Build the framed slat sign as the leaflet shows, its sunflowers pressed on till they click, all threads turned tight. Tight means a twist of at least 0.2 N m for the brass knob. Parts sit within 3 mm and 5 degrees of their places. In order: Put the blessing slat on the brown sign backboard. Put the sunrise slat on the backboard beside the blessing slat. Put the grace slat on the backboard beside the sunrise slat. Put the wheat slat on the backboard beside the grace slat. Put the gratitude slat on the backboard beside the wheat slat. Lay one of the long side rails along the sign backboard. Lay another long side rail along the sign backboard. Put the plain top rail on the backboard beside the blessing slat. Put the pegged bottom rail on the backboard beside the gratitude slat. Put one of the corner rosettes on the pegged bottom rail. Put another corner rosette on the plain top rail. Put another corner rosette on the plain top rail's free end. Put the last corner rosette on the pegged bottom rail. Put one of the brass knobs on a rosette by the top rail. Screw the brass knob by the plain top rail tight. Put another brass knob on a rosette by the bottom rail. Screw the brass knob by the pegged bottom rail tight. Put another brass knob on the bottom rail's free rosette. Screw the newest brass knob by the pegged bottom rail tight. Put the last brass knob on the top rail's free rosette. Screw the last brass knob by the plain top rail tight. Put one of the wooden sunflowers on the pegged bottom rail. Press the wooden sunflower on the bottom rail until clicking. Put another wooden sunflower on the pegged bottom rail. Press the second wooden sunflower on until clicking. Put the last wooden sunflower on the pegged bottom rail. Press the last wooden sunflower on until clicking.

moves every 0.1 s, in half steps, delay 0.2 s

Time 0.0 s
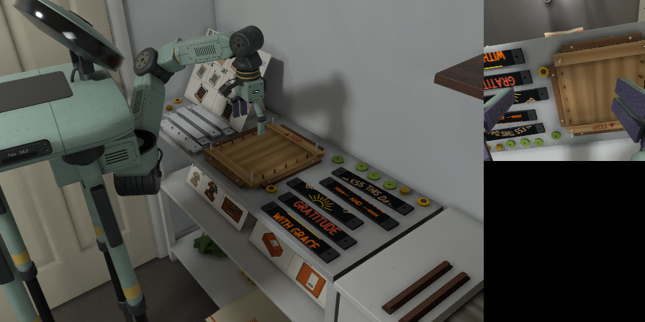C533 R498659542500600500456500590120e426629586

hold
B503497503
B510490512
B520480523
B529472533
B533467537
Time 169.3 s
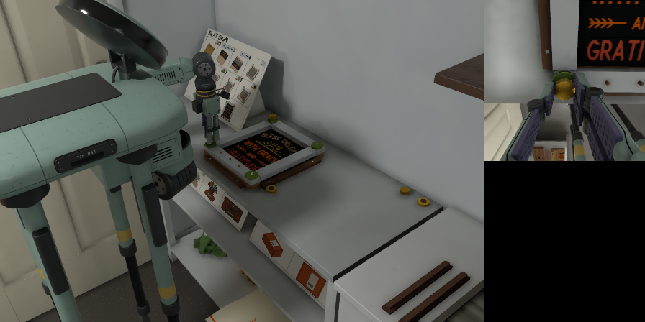C533 R464692587500600500557500418025e378643563

R500502500
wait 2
R500502500500544500500
R500502500500590500500
R500502500500614500500e501542521
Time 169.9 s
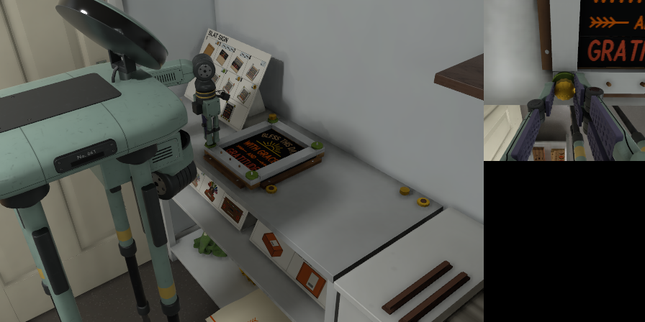C533 R464692587500600500556500417025e378645564

R500502500500614500500e497516506
R500502500500618500500e499500499
R500502500500616500500e497498497
R500502500500618500500e500506503
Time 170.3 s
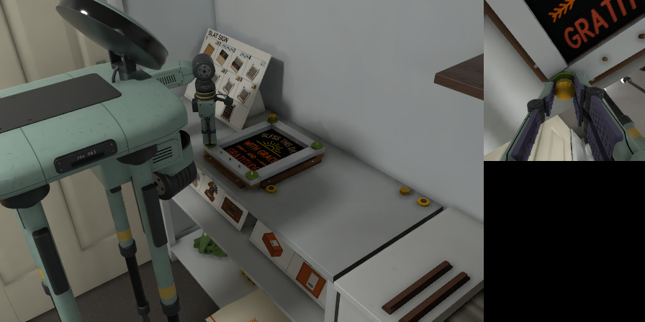C533 R464693587500600500481500402025e378650566

R500502500500614500500e500502500
R500502500499616501500e501506504
R500502500499616501500e503502503
R500502500499616501500e499502501
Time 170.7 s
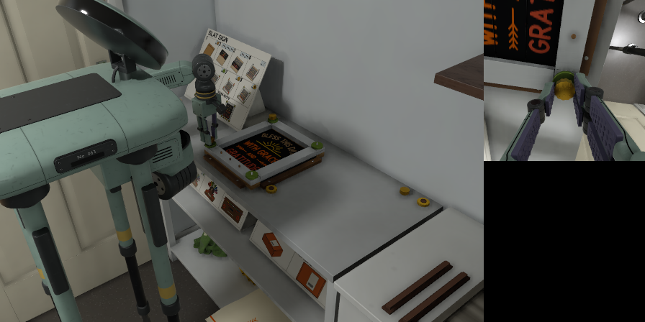C533 R464693587500600501415500447025e378650567

R500502500500616500500e499498499
R499502501500616500500e499496496
R499502501500614500500e503506503
R499502501500616500500e501510504
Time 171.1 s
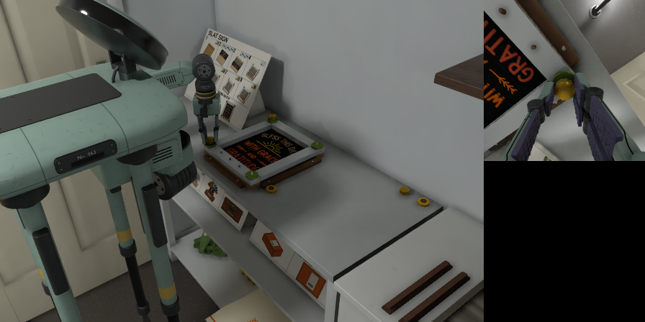C533 R464693587500600500404500526025e378650567

R499502501500606500510e504518510
R499502501500568500506
R499502501500528500500
hold
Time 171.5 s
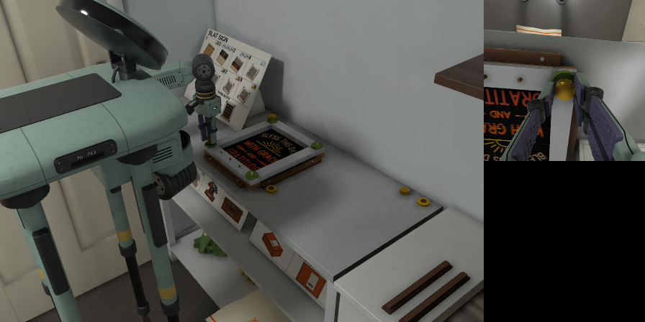C533 R464693587500600500449500586029e378653568

R501500499501492501500
R501500499500454500500
R500500500500410500500
R499500501500386500500e495438466
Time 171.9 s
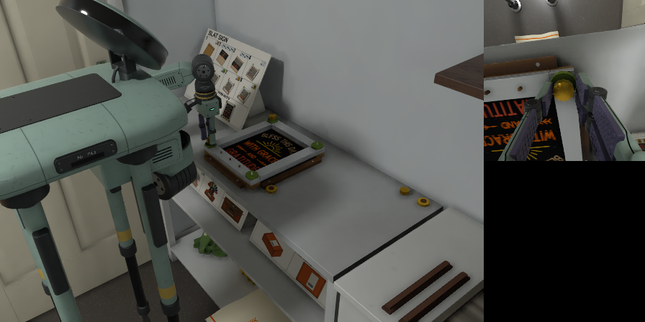C533 R464693587500600500450499586031e378652568

R500500500500384500500
R500500500500382500500e499468482
R500498500500382500500e499494496
R500500500500384500500e497502500
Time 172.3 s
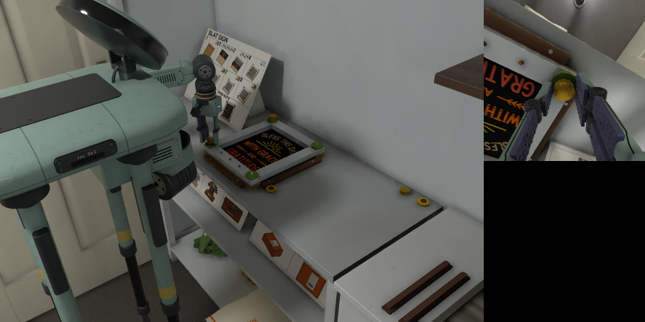C533 R464693587499600500403499526031e378641562

R500500500501384499500e499500499
R500500500501382499500e499502499
R500500500500380500500e499500499
R500500500500384500500e500500500
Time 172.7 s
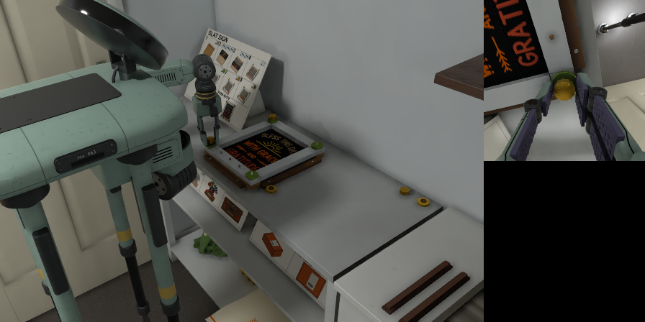C533 R464693587500600500416500446031e378642562

R500500500500380500500e500508506
R500500500500382500500e500500500
R500500500500382500500e500496497
R500500500500382500500e499504501
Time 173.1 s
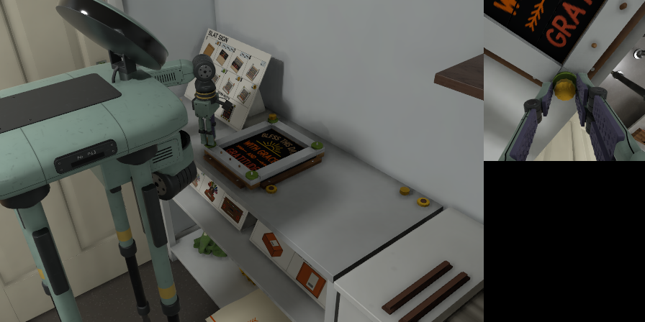C533 R464693587500600500484500401031e378642562

R500500500500382500500e499500499
R500500500500382500500e500496497
R500500500501382501500e500504503
R500500500501382501500e500498500
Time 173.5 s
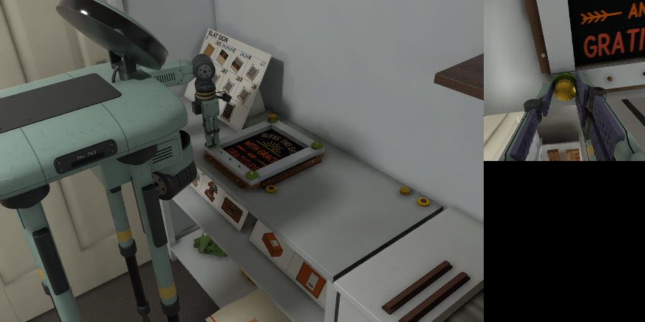C533 R464693587500600500562500422031e378641562

R500500500500384500500e500496497
R500500500500384500500e499504501
R500500500500382500500e497512506
R500500500500384500500e499498499
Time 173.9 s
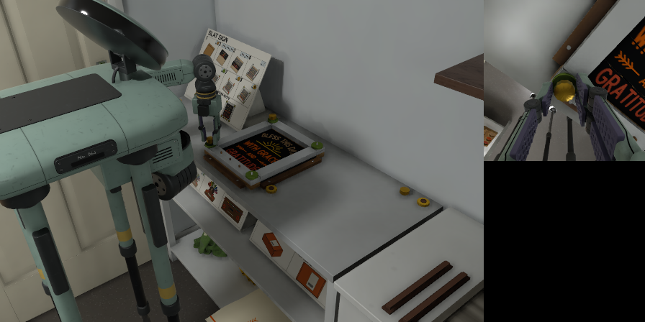C533 R464693587500600500600500494031e378642562

R500500500500390500500e499502501
R500500500500426500500e500508506
R500500500500478500489
R500500500500542500500
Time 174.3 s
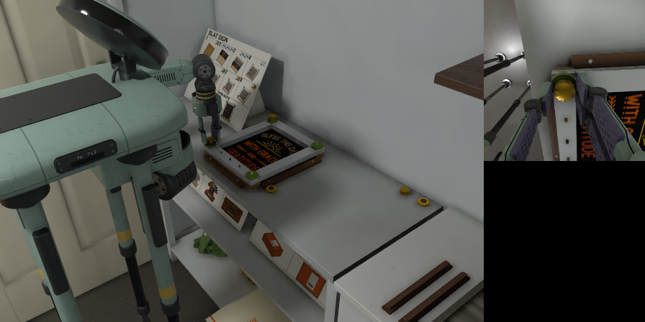C533 R464693587500600500575500566031e378643563

R500500500500590500500
R500500500500612500500e502542523
R500500500500620500500e502520511
R500500500500620500491e500500500
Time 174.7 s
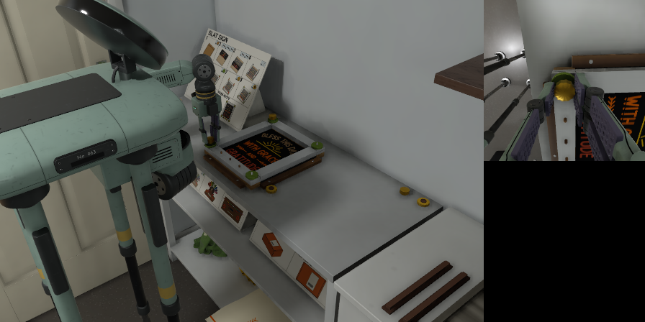C533 R464693587500600500593500536025e378650566

R500502500500616500500e500496497
R500502500500616500500e500506503
R500502500500618500500e499504501
R500500500500618500500e499494496
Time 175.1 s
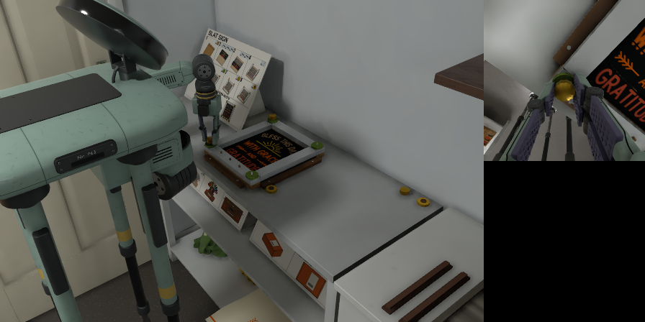C533 R464693587500600500589500455025e378650567

R499500499500618500500e499500499
R499500499500620500500e499500499
R497500500499618501500e500506503
R499502501499618501500e501502501
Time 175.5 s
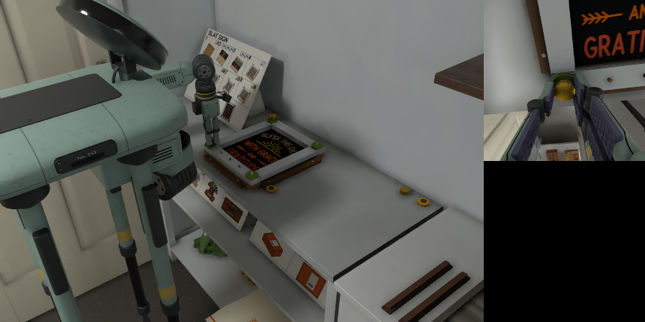C533 R464693587500600501527501404025e378650567

R499502501499616501500e500494497
R499500501500618500500e500500500
R499500501500618500500e500502500
R499500501499618501500e503500503
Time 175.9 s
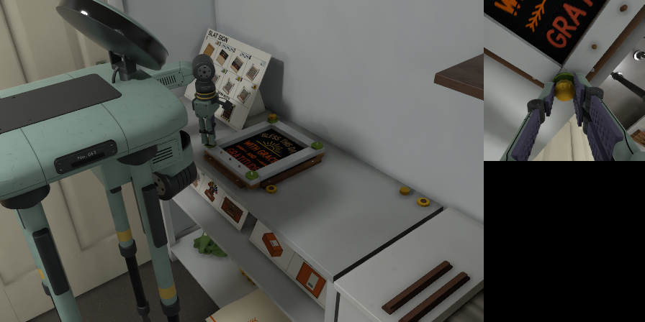C533 R464693586500600500447500415025e378650566

R499500501500620500500e501496499
R499502501501616501500e500498500
R499502501501616501500e501496499
R499500501500618500500e503504503
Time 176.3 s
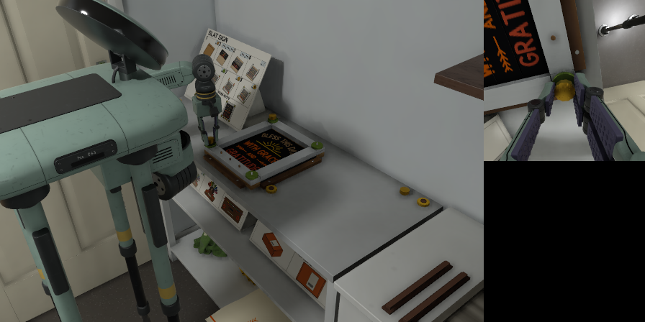C533 R464693586501600500401500483025e378650566

R499500501500618500500e504500502
R500500503500618500500e503514509
R500500503500612500510
R500500503501570501506
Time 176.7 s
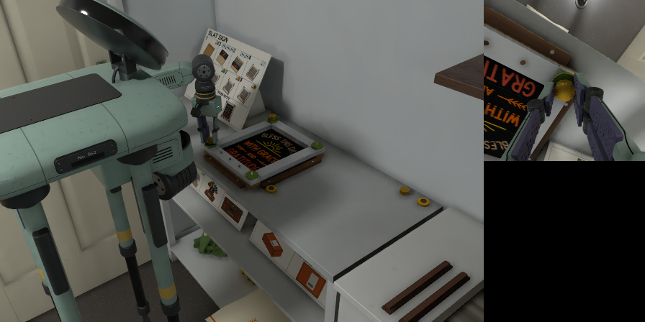C533 R464693586500600500421500562025e378651567

R500500503501528501500
R499500499500504500500
hold
hold
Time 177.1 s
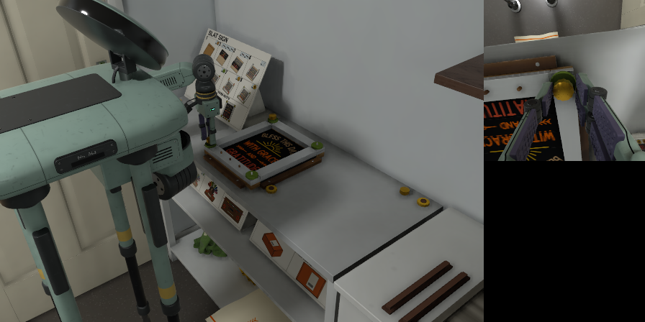C533 R464693587499600500454500589031e379656570

hold
R500500500500454500500e495472486
R500500500500408500500
R500500500500386500500e494438467
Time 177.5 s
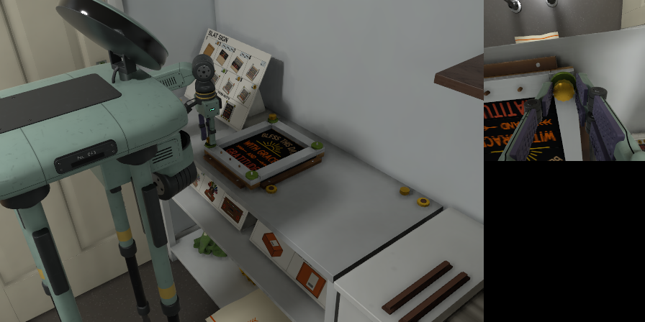C533 R464693587500600500451500587031e378654569

R500500500501382499500
R500500500500380500500e499454473
R500500500500382500500e499480487
R501500501500384500500e499498499
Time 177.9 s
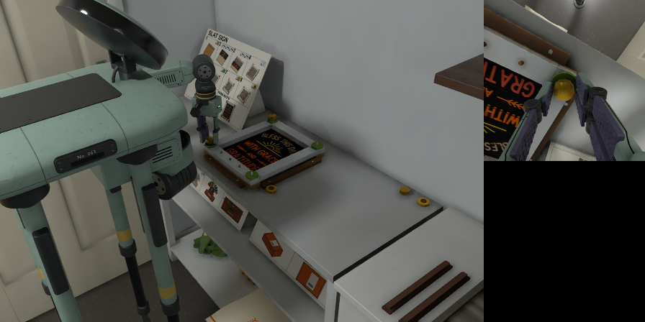C533 R464693587500600500403500526031e378642562

R500500500501384499500e500502500
R500500500500382500500e499500499
R500500500500382500500e500500500
R500500500500380500500e500500500
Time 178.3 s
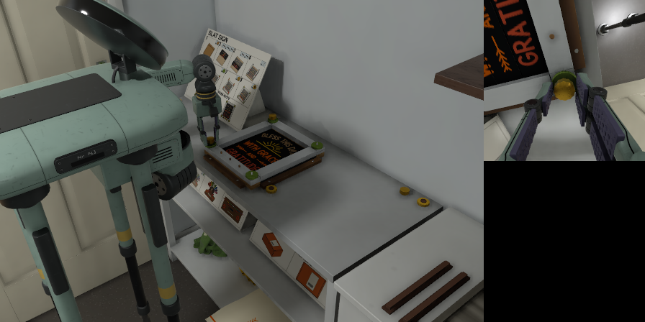C533 R464693587500600500416500446031e378642562

R500500500500382500500e500500500
R500500500500382500500e500502500
R500500500500384500500e500510506
R500500500501382501500e500498500
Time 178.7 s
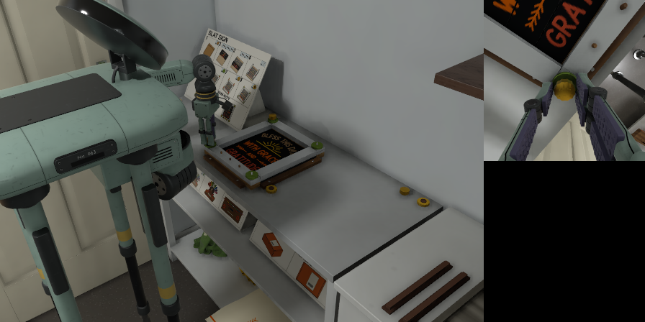C533 R464693587500600500484500401031e378642562

R500500500501380501500e499496499
R500500500500380500500e499504501
R500500500501384499500e499500499
R500500500500382500500e500496497
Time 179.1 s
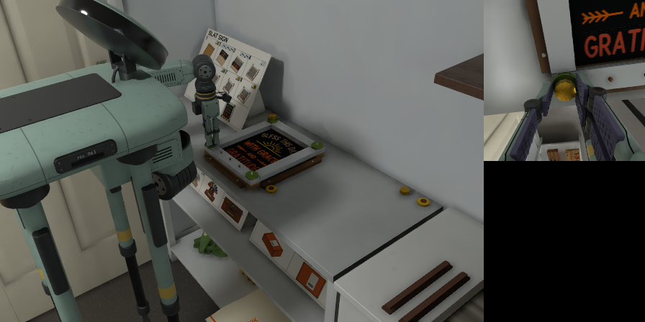C533 R464693587499600500562500421031e378642562

R500500500500382500500e501502501
R500500500500384500500e500500500
R500500500500380500500e500496497
R499500499500382500500e501502501
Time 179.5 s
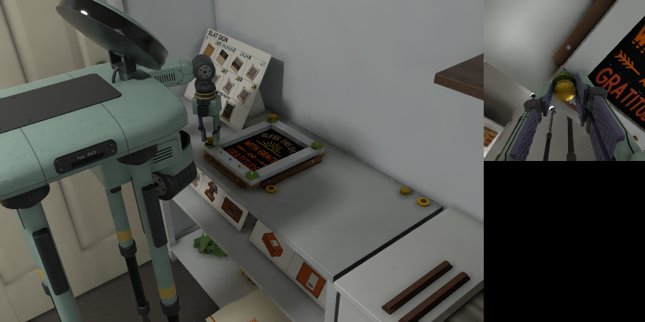C533 R464693587500600500600500493031e378642562

R500500500500390500500e500494497
R500500500500430500500
R500500500500478500489
R500500500500542500500
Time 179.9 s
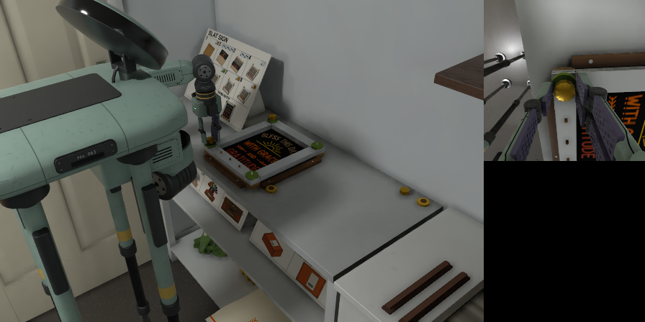C533 R464693587500600500575500566031e378640561

R500500500500590500500
R500500500500614500500
R500500500500616500500e502536520
R500500500500618500491e502520511
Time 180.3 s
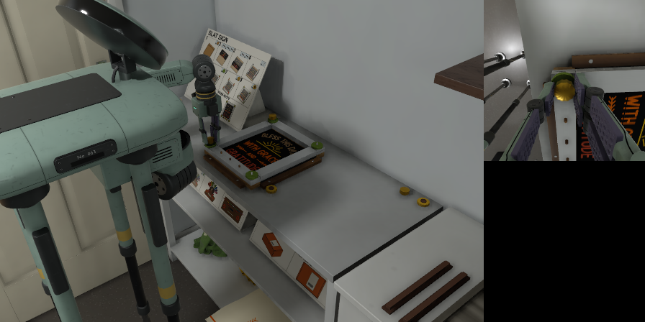C533 R464693587500600500593500536025e378648565

R500500500500620500500e501508504
R500500500500618500500e500502500
R500500500500616500500e499498499
R500500500500620500500e499498499
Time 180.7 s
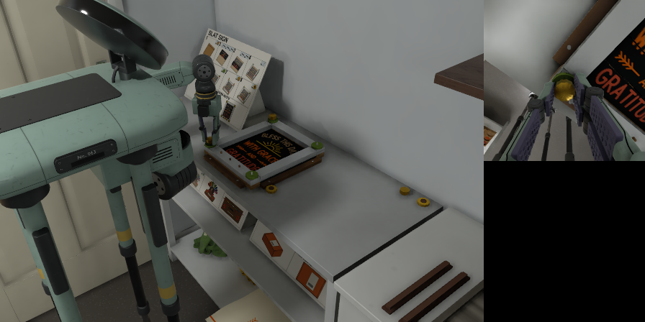C533 R464693587500600500589500455025e378650567

R500500500500618500500e499498499
R500500500500618500500e499506501
R500500500500620500500e500500500
R499500501500618500500e499494496
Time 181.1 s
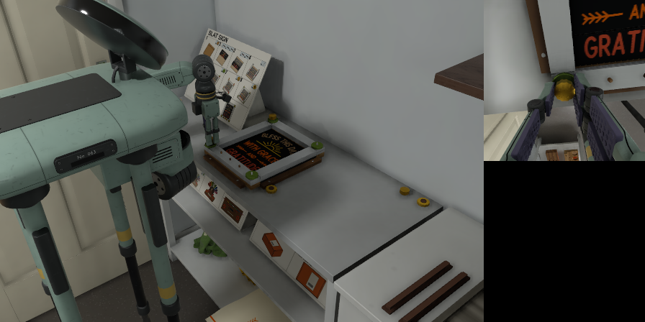C533 R464693587500600500526500403025e378650567

R499500501500618500500e500500500
R499500501499616501500e500498500
R499500501499620501500e501504504
R499500501500618500500e501502501
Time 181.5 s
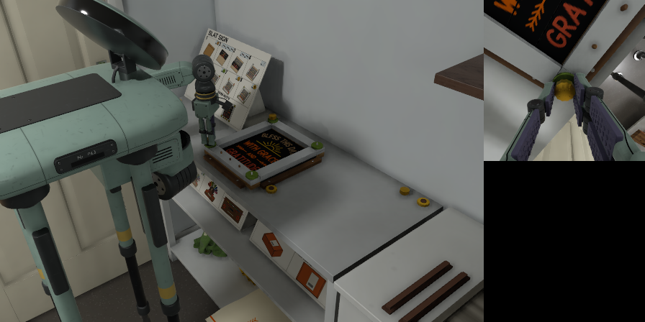C533 R464693587500600500446500416025e378650566

R499500501500618500500e504500502
R499500501500616500500e501498499
R499500501500616500500e501496499
R499500501500618500500e500494497
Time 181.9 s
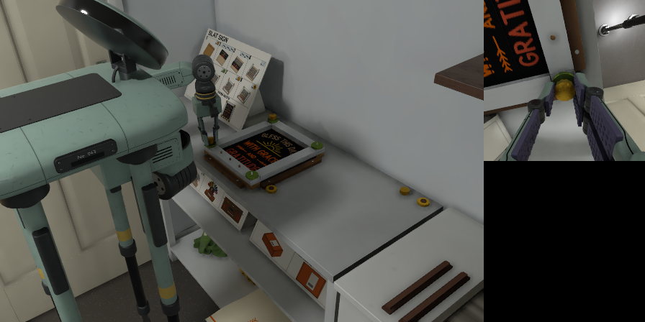C533 R464693586500600500401500483025e378651567

R499500501500618500500e501506504
R499500501500618500500
R499500501500610500510e506548524
R499500501500570500506
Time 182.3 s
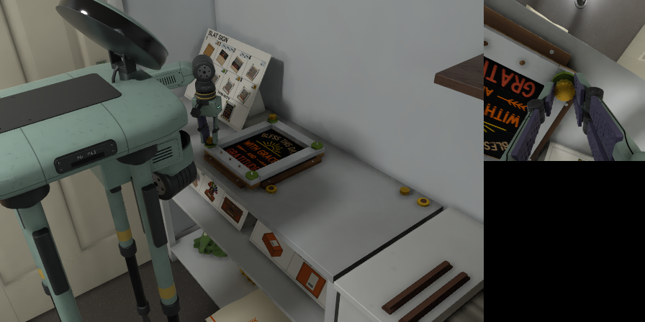C533 R464693586500600500422500562025e378653568

R499500501500528500500
hold
hold
hold
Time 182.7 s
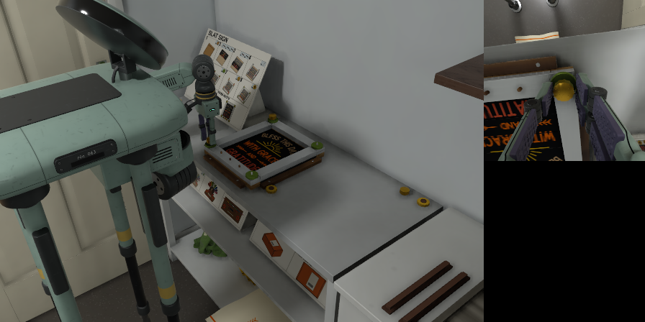C533 R464693587500600500454500589031e379657570

R500500500500454500500
R500500500500408500500
R500500500500386500500e495438469
R501500499500382500500
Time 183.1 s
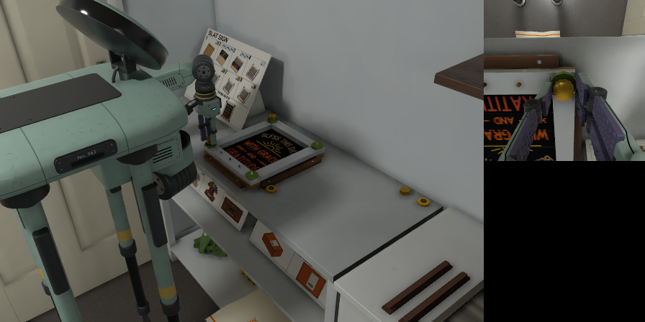C533 R464693587500600500429500571031e378653568

R500500500500382500500
R500500500501382499500e498464477
R500500500501382499500e499492493
R500500500500382500500e500496497
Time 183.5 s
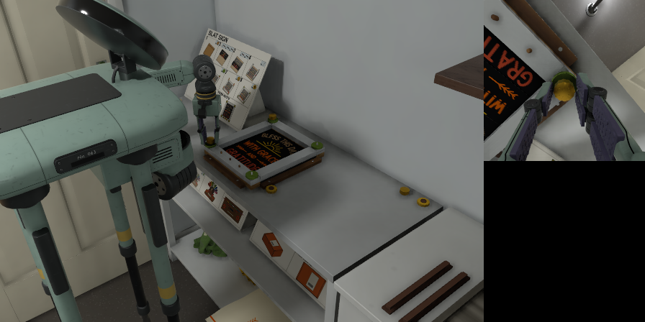C533 R464693587500600500400500495031e378642562

R500500500500382500500e500500500
R500500500500384500500e499504501
R500500500500382500500e500506503
R500500500500384500500e500500500
